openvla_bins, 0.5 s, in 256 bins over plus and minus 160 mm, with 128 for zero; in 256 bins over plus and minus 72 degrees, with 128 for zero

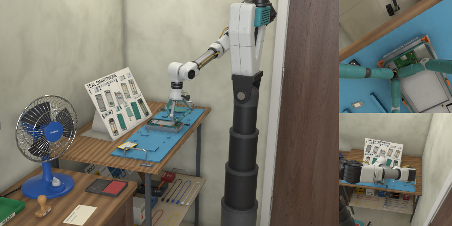R 35 66 2265, -1 95 32, -98 5 -18, 9, tips 0 -10 166, 10 5 167, -10 6 167. Base. Camera 809, 1 -95 -32

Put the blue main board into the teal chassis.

128 117 124 128 128 128 15 128 127 129 128 129 128 128 128 128 128 128 128
